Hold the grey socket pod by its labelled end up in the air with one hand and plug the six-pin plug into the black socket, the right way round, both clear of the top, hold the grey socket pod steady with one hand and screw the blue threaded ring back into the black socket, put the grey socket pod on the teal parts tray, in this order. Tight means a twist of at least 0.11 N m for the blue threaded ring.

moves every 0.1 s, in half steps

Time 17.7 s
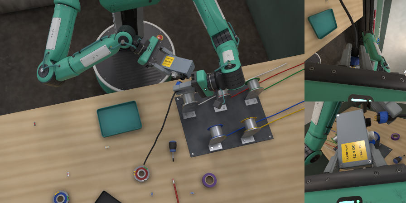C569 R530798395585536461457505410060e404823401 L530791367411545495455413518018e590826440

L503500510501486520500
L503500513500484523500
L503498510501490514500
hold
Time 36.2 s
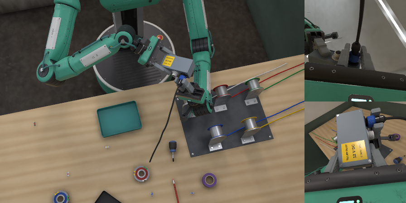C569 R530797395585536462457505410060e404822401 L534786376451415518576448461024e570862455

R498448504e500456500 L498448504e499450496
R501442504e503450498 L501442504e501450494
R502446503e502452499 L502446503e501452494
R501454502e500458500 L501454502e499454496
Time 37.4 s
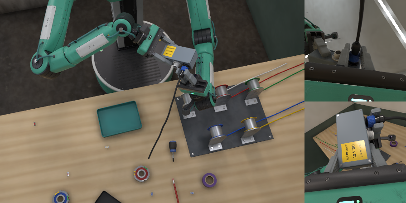C569 R530778395585536462458505410060e404803401 L534768376451415518576448461024e570843455

hold
hold
hold
L500498503500500500517
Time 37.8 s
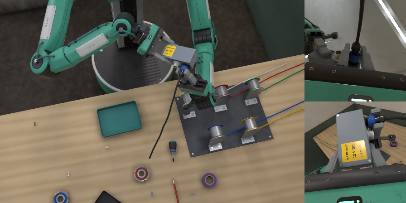C569 R530778396585536462458505410060e404803401 L534767376451415518576448462024e570843455

hold
hold
hold
L500498503499500498500
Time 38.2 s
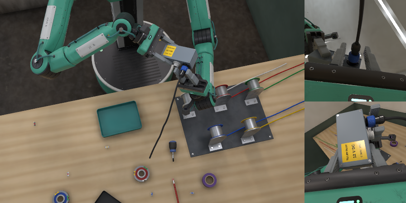C569 R530778396585537462458505410060e404803401 L534767376451415518576448461041e570843455

L498500504493500488500
L495500504485502471500
L492502503476502450500
L492506503468504431500
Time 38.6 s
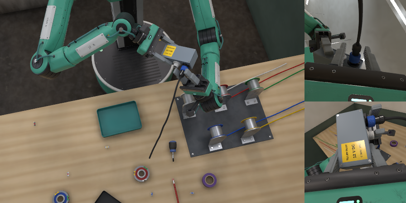C569 R530778396585536462458505410060e404803401 L533768376435429526563430467041e578835451

L494508505462504420500
L497506502460506417500
L498506504460506417500
L498508504461504419500
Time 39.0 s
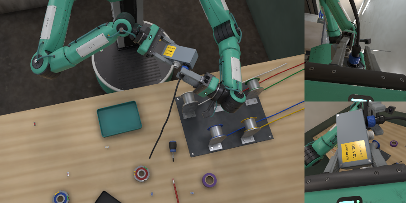C569 R531778396585537462458505410060e404803401 L532770376411477540519403486041e591809441

L500508503461504419500
L501506502460504417500e517370479
L501506502461506419500e520354489
L504504502460506417500e520342502
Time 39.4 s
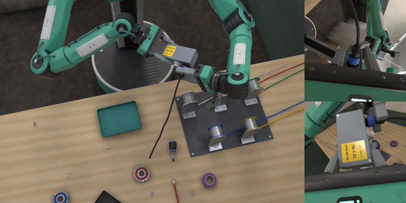C569 R530778396585537462458505410060e404803401 L532772376422548540454413516041e596782438

L508504501460504417500e509344508
L507502499459504420500e494356515
L507502499459504420500e480370513
L509502498460506417500e466384515
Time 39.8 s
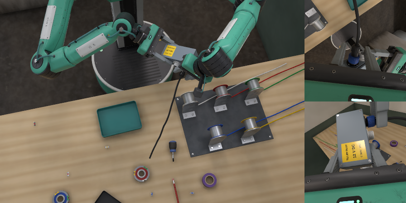C569 R530778396585537462458505410060e404803401 L534774376466592521416460537041e597752441

L509498498460506417500e454382519
L510498500461504419500e448396518
L508496501465504431500e449422513
L504494502475504449500e452436513
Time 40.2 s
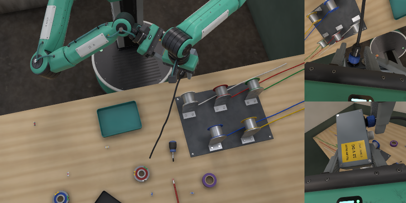C569 R530778396585536462458505410060e404803401 L536774375523597495412522542041e587730445

L504496502485502468500
hold
L502500503499500498500
hold
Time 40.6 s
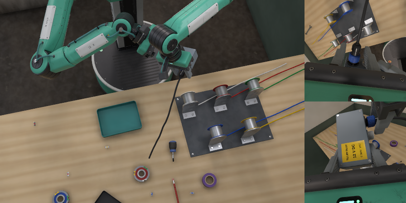C569 R530778396585536462458505410060e404803401 L536773375536593489417537541041e583725446

hold
hold
L498498504
L498498504
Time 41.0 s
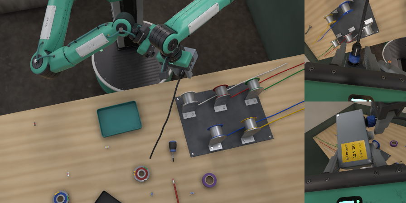C569 R530778396585536462458505410060e404803401 L536773375536593489417537541041e583725446

hold
hold
L501498507498500501475
L502500509498500504500
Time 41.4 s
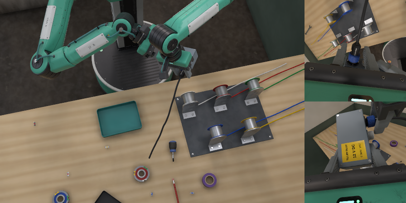C569 R530778396585537462458505410060e404803401 L536774375536593489417537541037e583725446

L501500507504500515500
L498500507512498528500e522520498
L498502507523498548500
R500496500499502498500 L495502507530498560500
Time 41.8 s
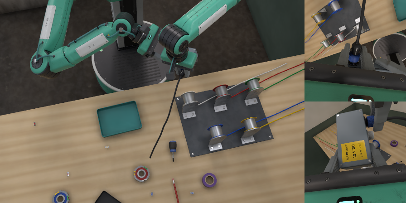C569 R530778396585537463458505409060e404803401 L536774376516599497411516542024e589728447

L493500508534498568500
L492500509534498568500
L492498509533496571500
L491496507533496571500
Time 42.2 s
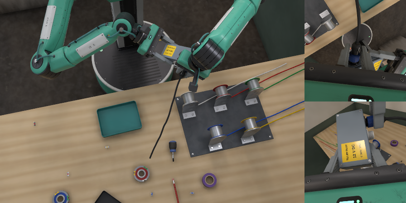C569 R530778396585537463458505409060e404803401 L535773376467592519415462537024e598743445

L491496507534498568500
L491496507534498568500
L491494507534498568500
L493494508534498568500
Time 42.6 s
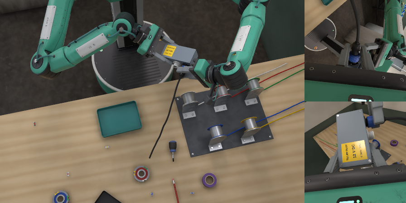C569 R530778396585537463458505409060e404802401 L533773377431564535441423524024e603761443

L495492507532498569500
L495492507533496571500e505594496
L495492507533498571500
L497490505532498569500
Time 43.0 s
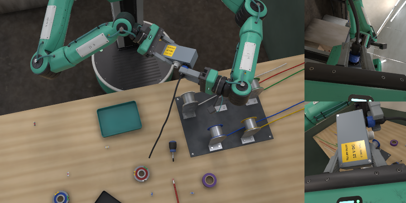C569 R530778396585538463458505410060e404802401 L533771377409506542493400498024e605781444

L495490504532498569500
L498492504532498569500
L500492503532498569500
L501492502533496571500
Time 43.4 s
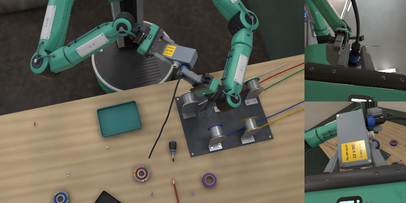C569 R530778396585538462458505410060e404802401 L533769377416460537535409479024e603803447

L501492502533496571500
L504492502532496569500
L504494502526498556500e461578518
L502498503520498541500
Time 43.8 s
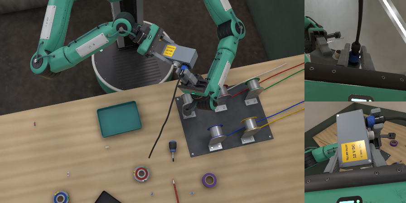C569 R530778396585537462458505410060e404803401 L534768376450415519575447462024e596823452

L501498502510498523500
hold
hold
hold
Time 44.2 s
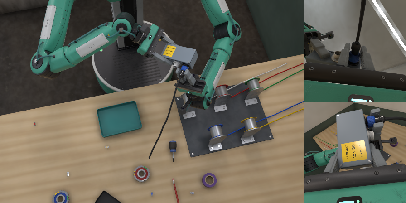C569 R530778396585537462458505410060e404803401 L534768376459410515581457460024e594827453

L499498506500500500517
R500496503
hold
hold
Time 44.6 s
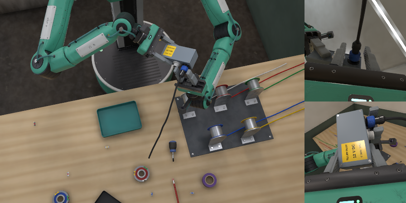C569 R530778396585536462457505410060e404803401 L534768376459410514581457460041e594827453

L497498502495500491500
L496500501486502476500
L493500501475502453500
L492502499466502432500
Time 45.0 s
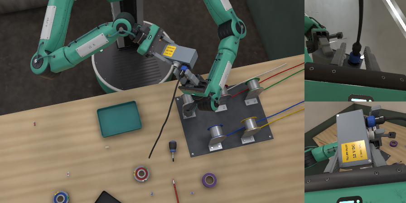C569 R530778396585536462457505410060e404803401 L533768376439425525567434466041e597820451

L492504503462504420500
L494506505460504417500
L495506507458504416500e514366469
L497506505458504416500e506364475
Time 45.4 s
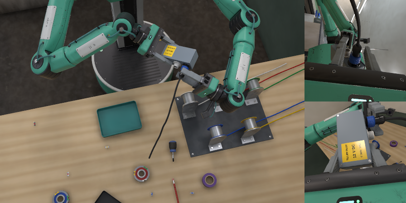C569 R531778396585536462457505410060e404803401 L532770376411482541515402488041e603794444

L498506504457504414500
L500508503458504416500
L502506503457504414500
L502508503458504416500
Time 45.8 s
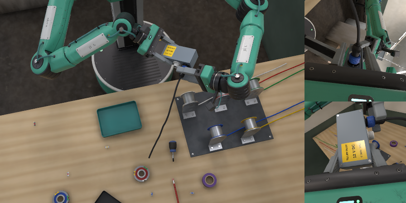C569 R531778396585536462457505410060e404803401 L533772376421548539455412517041e603768442

L504506502457504414500
L506506501459504413500
L508502501459504413500
L508502501458504416500e459400512
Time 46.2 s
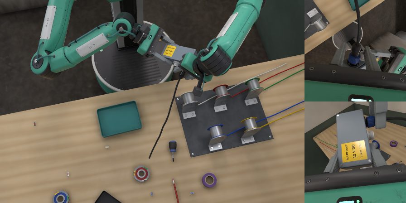C569 R530778396585536462457505410060e404803401 L534774376468593519415463538041e598746444

L508500501458504416500
L510498503458504416500
L508496501463504425500
L507494502471504441500
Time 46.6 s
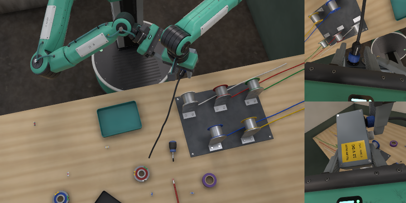C569 R530778396585536462457505410060e404803401 L536774376519598496411519542041e588727447

L504496502481502464500
L504498502490500485500
hold
L501498504500500500500
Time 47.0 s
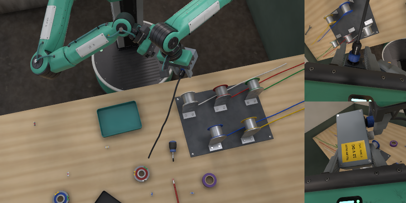C569 R530778396585536462457505410060e404803401 L537774376535593487416538540041e584723448

hold
L498498504500502500474
L500498503501502502500
L500500503505500509500
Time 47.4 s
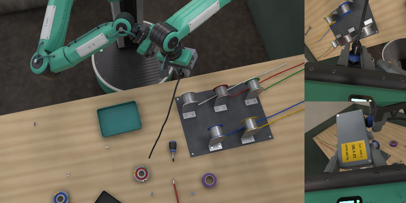C569 R530778396585536462457505410060e404803401 L536774376535593488416537541024e584723447

L498500504512500521500
L497502505520500538500
L495502507526498556500
L493500508532496566500
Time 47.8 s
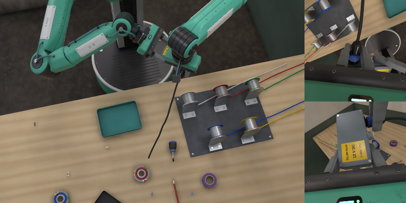C569 R530778396585537462457505410060e404803401 L535774376509600500410508543024e590730447

L493498508534498568500
L492498506532498566500
L491498507534498568500
L491496507534498568500
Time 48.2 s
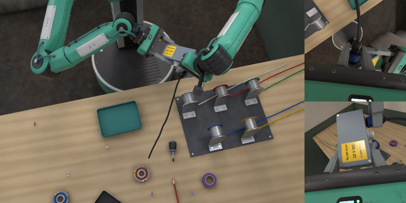C569 R530778396585537462457505410060e404803401 L534773377455585526422448534024e599746444

L492494506532498569500
R500496503498500497500 L492494506531496568500e516582488
L492494506534496568500e512586493
R498496504 L494492505534498568500
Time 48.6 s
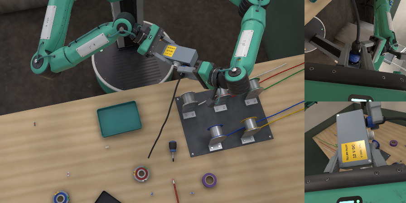C569 R531778396585537462457505410060e404803401 L533772377420545540457411516024e604763443

L492492503532498569500
L495492504532498569500
R498496504498498497500 L497492502534498568500
L497490502532496566500
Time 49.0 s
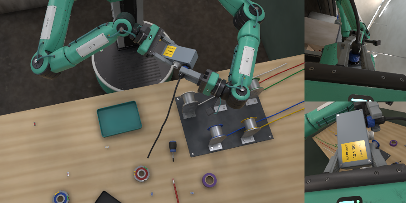C569 R530778395585537462457505410060e404803401 L533770377410491542506400492024e605784444

L497490502534496568500
L500492503532496569500
L500492500533496571500e475602517
L502492499534496568500
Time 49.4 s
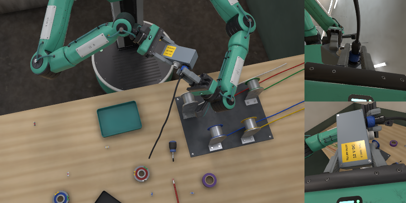C569 R530778395585537462457505410060e404803401 L533768377427440532553420471024e603806448

L502492499534498568500
L503494500529498562500
L503496500523498548500
L501496502514498530500
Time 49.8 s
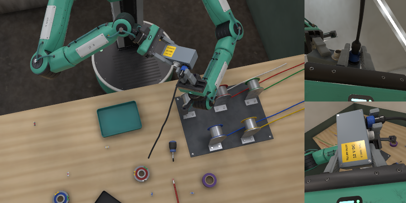C569 R530778395585537462458505410060e404803401 L534768376456412517579454460024e596824452

L500498500507498515500
L498498501
R499496506
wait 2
L500498503500500500500
hold
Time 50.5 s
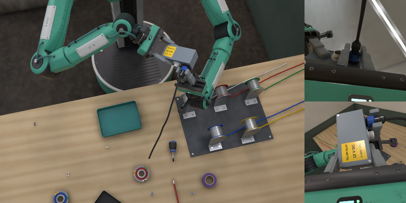C569 R531778395585536462458505410060e404803401 L535768376460409515581458460024e594827453

hold
hold
L497496502500500500517
hold
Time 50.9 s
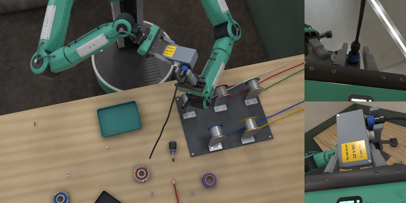C569 R531778396585536462458505409060e404803401 L535768376461409514582458460034e594827453

hold
L497498505
L498498504499500498500
L495498504493502485500
L491498505485502468500
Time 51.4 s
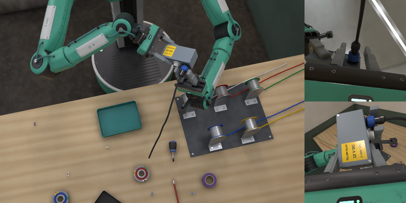C569 R530778396585536462458505410060e404803401 L534768376457411516580455460041e594826453

L488502504473502447500
L488504504464504429500
R500496503500500500500 L492504503458504418500
L492506503457504414500
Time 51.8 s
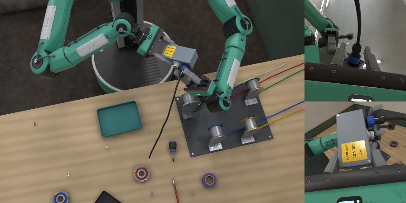C569 R531778396585536462458505410060e404803401 L532769376424445534548416474041e601806447

L494508505457504414500
L497508505458504416500e504366476
L499508506458504416500
L502508503457504414500
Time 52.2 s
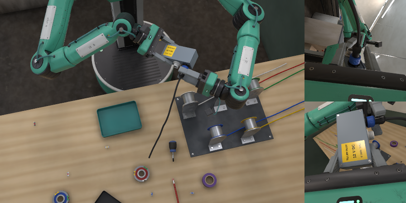C569 R531778396585536462458505410060e404803401 L532771377410510543489401501041e604779443

L502508503458504416500
L503506500458504416500
L506506501457504414500
L506504501457504414500
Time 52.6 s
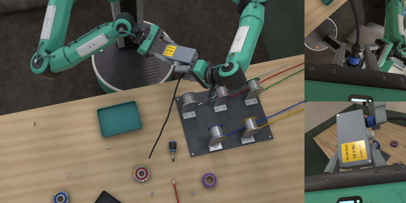C569 R531778396585536462458505410060e404803401 L533773376438571533435430528041e601755443

L508504501458504416500
L508502501460504417500e456400512
L510500500457504417500
L510496500457504417500
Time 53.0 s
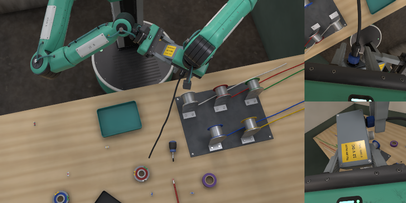C569 R530778396585536462458505410060e404803401 L535774376494600508410491542041e593734446

L508494501464504429500
L507494502474504444500
L506496501484502467500
R501498502
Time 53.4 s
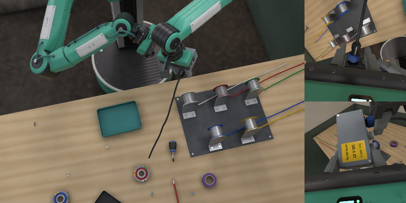C569 R530778396585536462458505410060e404803401 L536774376534593488416536542041e584723448

hold
L501500504
L499500506500500500474
hold
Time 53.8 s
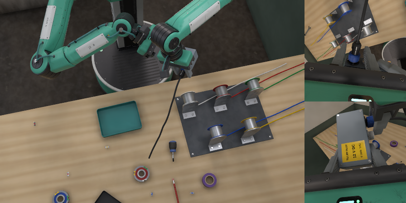C569 R530778396585536462458505410060e404803401 L537774376534593488417536542039e584723448

hold
L498500504505500509500
L497500505512500524500
L497500505521498542500
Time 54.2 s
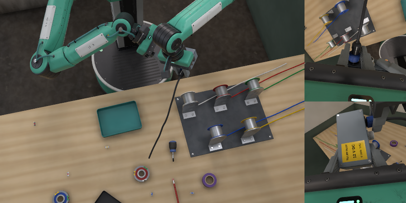C569 R530778396585536462457505410060e404803401 L536774376528596491414529542024e586725447

L496500508529496559500
L493502508532496566500
L493500508534498568500
L491498507534498568500
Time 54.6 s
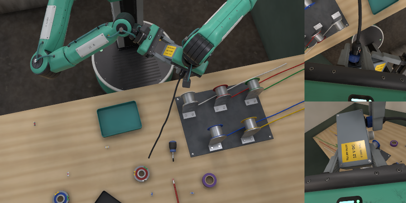C569 R530778396585537462458505410060e404803401 L535774377482597513411478541024e596738446

L491496507534498568500
L491494507532498566500
L491494507532496566500
L491494507534498568500
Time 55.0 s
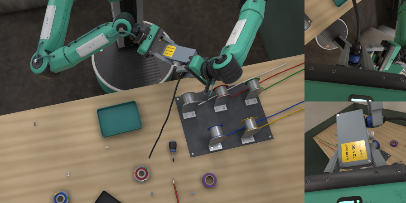C569 R530778396585537462458505410060e404803401 L533773377438571533434430528024e602755444

L492494506534498568500
R500498503498500497500 L494492505534498568500
L494492505534496568500e506590498
L495492507534496568500e503592500
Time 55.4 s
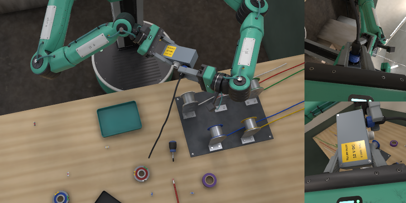C569 R530778396585537462457505410060e404803401 L533771377413523543477403506024e605774443

L497490505532498569500
L497490505532498569500
L497492502534498568500
L497492502534496568500
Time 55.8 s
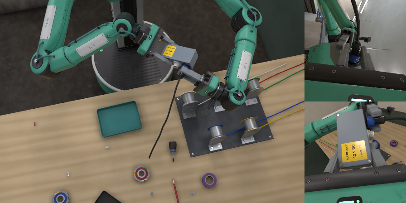C569 R530778396585537462458505410060e404803401 L533769377414468540527405482024e605795446

L500492503534496568500
L500492503534496568500
L501492502532498569500
L501494502527498560500
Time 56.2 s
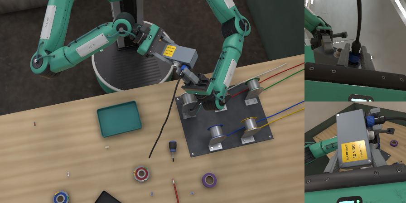C569 R530778396585537462458505410060e404803401 L534768377441423524568436464024e599818451

R498496501498500497500 L501496502522498544500e466560515
L500498503513498526500
hold
hold
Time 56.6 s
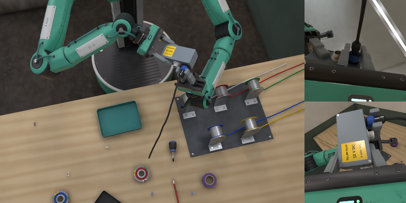C569 R530778396585536462458505409060e404803401 L534768377459410515581457459024e595826453

L498500504500500500517
hold
L498498504
hold
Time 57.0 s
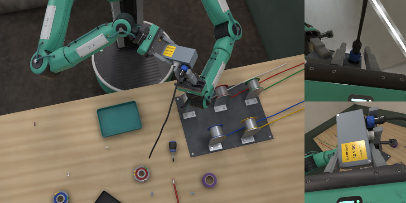C569 R530778396585535462458505410060e404803401 L534768377459410515581457459041e595826454

hold
R500496503498500501500 L497498502493502488500
L494498502485502471500
R500498503500500500500 L492498503474502452500
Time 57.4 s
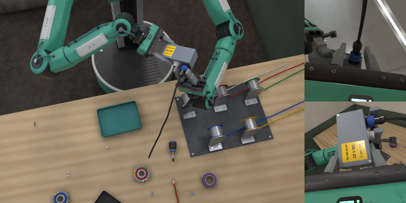C569 R530778396585536462458505410060e404803401 L534768377451415519576448461041e596822452

L490502503466504432500
L492504503461504422500
L494506505458504418500
R498496504 L494508505458504418500e512372473
